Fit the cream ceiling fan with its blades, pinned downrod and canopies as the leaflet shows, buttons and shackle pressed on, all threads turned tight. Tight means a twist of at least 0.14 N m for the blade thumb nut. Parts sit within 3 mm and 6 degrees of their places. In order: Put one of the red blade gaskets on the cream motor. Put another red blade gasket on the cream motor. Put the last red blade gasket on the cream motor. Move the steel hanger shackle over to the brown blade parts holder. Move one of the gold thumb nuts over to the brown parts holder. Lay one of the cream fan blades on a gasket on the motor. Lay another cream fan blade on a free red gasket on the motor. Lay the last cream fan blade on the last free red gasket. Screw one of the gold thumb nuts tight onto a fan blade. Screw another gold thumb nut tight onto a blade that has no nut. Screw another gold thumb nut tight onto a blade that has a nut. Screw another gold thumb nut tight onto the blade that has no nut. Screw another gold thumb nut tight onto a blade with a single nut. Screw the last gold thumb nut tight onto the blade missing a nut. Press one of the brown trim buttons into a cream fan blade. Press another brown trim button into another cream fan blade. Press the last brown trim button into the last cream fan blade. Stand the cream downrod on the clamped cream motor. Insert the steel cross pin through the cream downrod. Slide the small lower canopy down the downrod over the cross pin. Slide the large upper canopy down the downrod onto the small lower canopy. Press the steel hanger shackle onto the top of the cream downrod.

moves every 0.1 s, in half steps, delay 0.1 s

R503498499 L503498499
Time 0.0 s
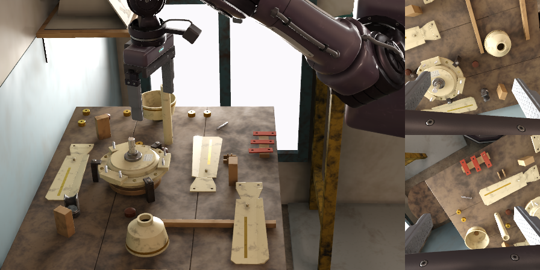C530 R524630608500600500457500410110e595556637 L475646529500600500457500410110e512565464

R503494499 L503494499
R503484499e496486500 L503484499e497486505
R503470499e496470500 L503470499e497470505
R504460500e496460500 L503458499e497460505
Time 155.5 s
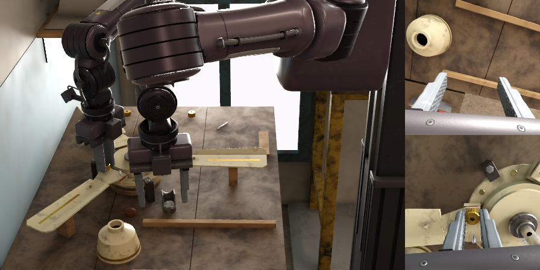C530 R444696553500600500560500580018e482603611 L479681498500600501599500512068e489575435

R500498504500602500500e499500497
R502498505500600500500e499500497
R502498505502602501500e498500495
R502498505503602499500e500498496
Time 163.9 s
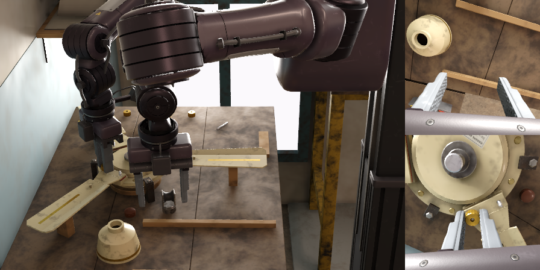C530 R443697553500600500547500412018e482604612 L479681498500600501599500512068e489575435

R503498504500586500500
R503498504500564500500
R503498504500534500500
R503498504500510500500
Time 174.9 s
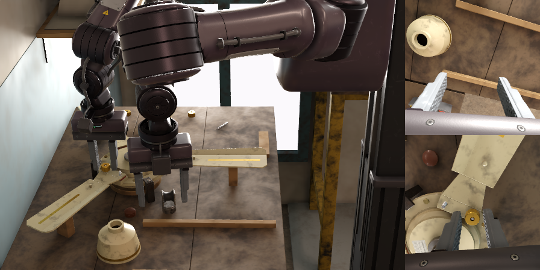C530 R443697553501600500400501497028e479583603 L479681499500600501599500512068e489576435

R502498501500418500500
R504500502500440500500
R502498501500468500500
R504500502500490500500
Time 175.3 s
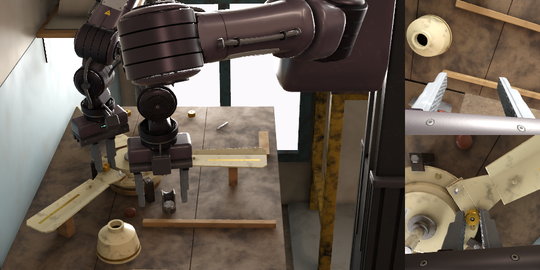C530 R443697553500600500417500445018e479581601 L479681498500600501599500512068e489576435

hold
hold
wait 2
R504500502500524500500
R504500502500550500500
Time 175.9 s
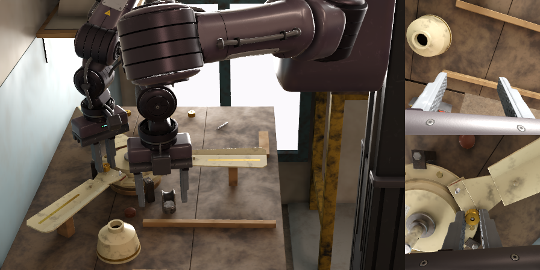C530 R443697553500600500418500443018e479580601 L479681499500600501599500512068e489576435

R504500502500574500500
R504498502500592500500
R504498502500600500500
R502498501500602500500
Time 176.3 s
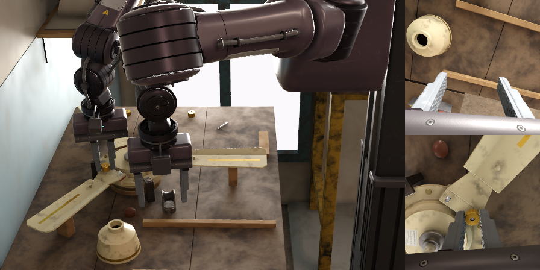C530 R443697553500600500400500493018e479585604 L479681499500600501599500512068e489576435

R502498501500602500500
R502498501500600500500
R502498501500600500500
R502498501500602500500
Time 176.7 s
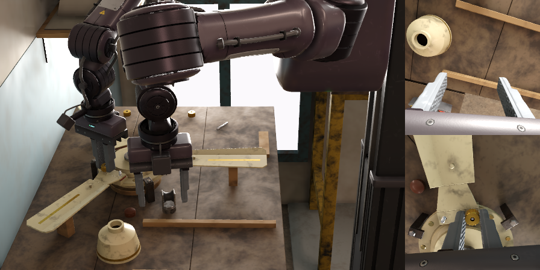C530 R443697553500600500424500566018e479592608 L479681499500600501599500512068e489576434

R501498503500602500500
R501498503500600500500
R501498503500600500500
R501498503500602500500
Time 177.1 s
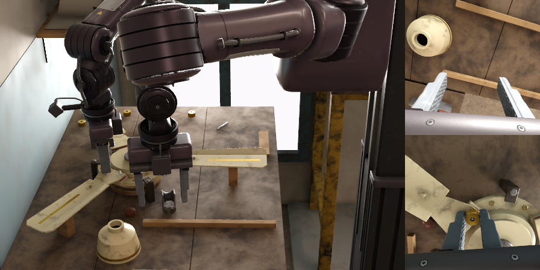C530 R443697553501600500492500600018e481598610 L479681498500600501599500512068e489576434

R501498503502602501500
R501498503502600501500e502512496
R501498503500600500500e498498495
R501498503500600500500
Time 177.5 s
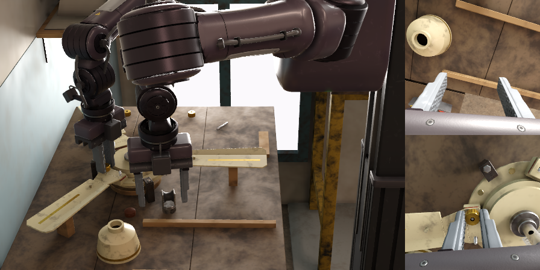C530 R443697553500600500564500576018e482603611 L479681499500600501599500512068e489576435

R503498504502602501500e498500495
R503498504502602501500e497496494
R503498504500600500500e497496494
R503498504500600500500
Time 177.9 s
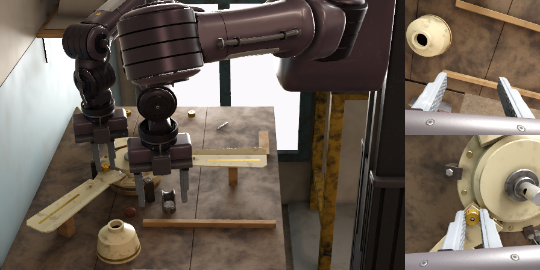C530 R443697553500600500600500509018e482603611 L479681498500600501599500512068e489576435

R503498504500600500500e498500495
R503498504500600500500e497496494
R503498504501600498500e498498492
R503498504501602498500e500502496
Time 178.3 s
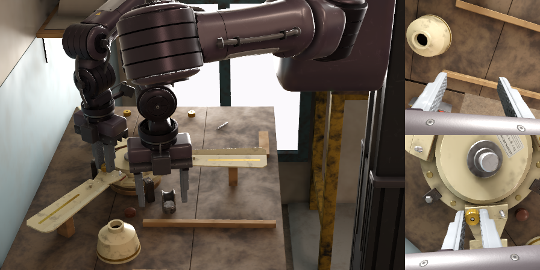C530 R443697553500600500583500445018e482603611 L479681498500600501599500512068e489576435

R503498504500602500500e497496494
R503498504500598500510
R503498504500580500500
R503498504500560500500
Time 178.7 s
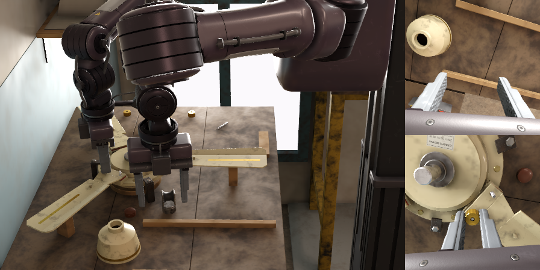C530 R443697553500600500511500401018e482604611 L479681498500600501599500512068e489575435

R504498502500532500500
R504498502500510500500
hold
hold
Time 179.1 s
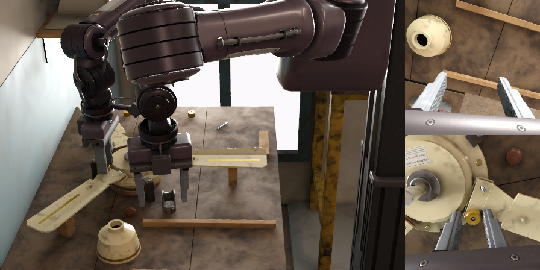C530 R443697553500600500483500401028e483606612 L479681499500600501599500512068e489575435

hold
R502498501
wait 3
R504498502500476500500
R504498502500448500500
R502498501500426500500e493480492
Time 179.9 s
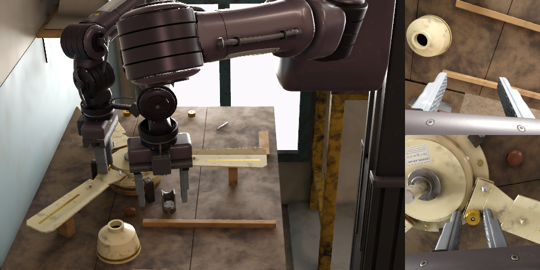C530 R443697553501600500490500400028e483606612 L479681499500600501599500512068e489575435

R502498501500408500500
R502498501499400502500
R502498501499400502500e493474492
R504498502500400500500
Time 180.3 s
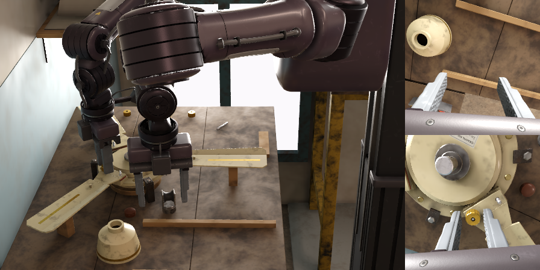C530 R443697553500600500554500416028e481601611 L479681499500600501599500512068e489576435

R502498501500398500500
R502500501500398500500
R502498501500400500500e494474485
R504498502498400499500
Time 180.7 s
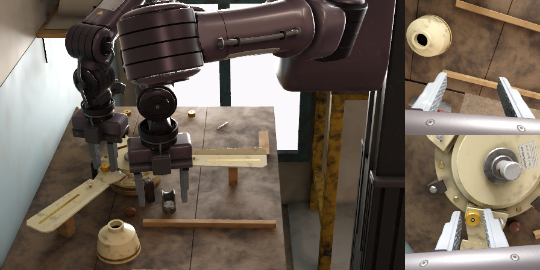C530 R443697553500600500595500469028e480596609 L479681499500600501599500512068e489576435

R504498502498400499500e495470484
R502498501499400502500
R502498501499398502500
R504500502500398500500
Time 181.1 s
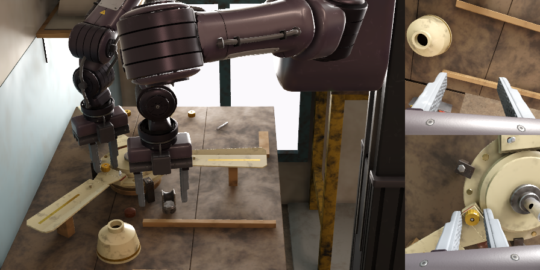C530 R443697553500600500585500552028e479589606 L479681499500600501599500512068e489575435

R502498501500400500500
R502498501500400500500
R504498502500400500500e498494495
R502498501497398501500e500504500
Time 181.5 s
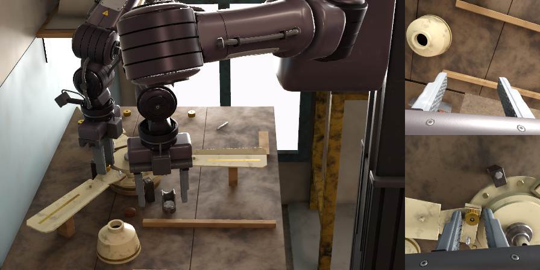C530 R443697553501600500524499597028e479583603 L479681499500600501599500512068e489575435

R503500504498398499500e499504502
R501498503500400500500e499508497
R502498501500400500500e499508497
R502498501499400502500e500502496
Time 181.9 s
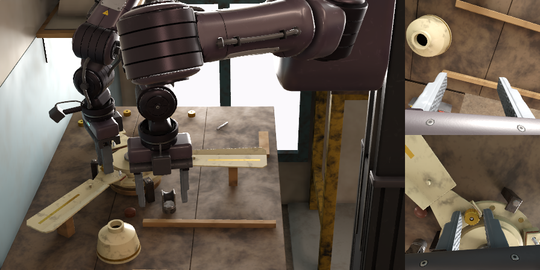C530 R443697553501600500448500586028e479584603 L479681499500600501599500512068e489575435

R504498502499398502500e500500496
R504498502500398500500e499504497
R502498501498400499500e499504497
R502500501498400499500e499502493
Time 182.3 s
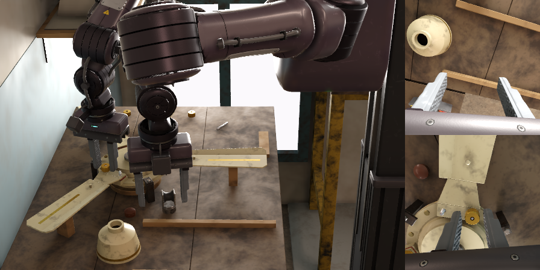C530 R443696553500600500406500534028e479583603 L479681498500600501599500512068e489576435

R501498503500402500481e499506497
R504500502500418500500
R504500502500438500500
R502496501499466502500
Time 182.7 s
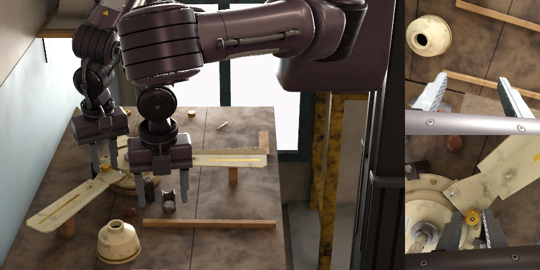C530 R443697553500600500408500461028e479583603 L479681499500600501599500512068e489576435

R504498502500490500500
hold
hold
hold
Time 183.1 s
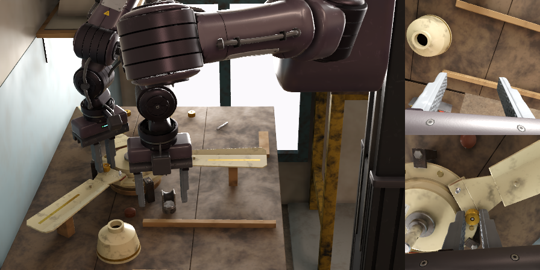C530 R443697553500600500418500442018e479582602 L479681499500600501599500512068e489576435

hold
R504498502500524500500
R504498502500552500500
R504498502500574500500
R504498502500592500500
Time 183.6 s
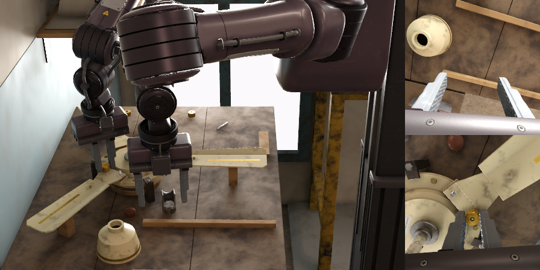C530 R443697553500600500409500459018e479583603 L479681498500600501599500512068e489576434

R502498501500600500500
R502498501500600500500
R502498501500600500500
R502498501500602500500
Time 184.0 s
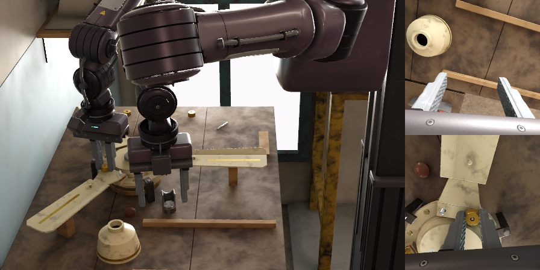C530 R443697553500600500408500540017e479590607 L479681499500600501599500512068e489576434

R502498501500602500500
R502498501500600500500
R502498501500600500500
R501498503500602500500
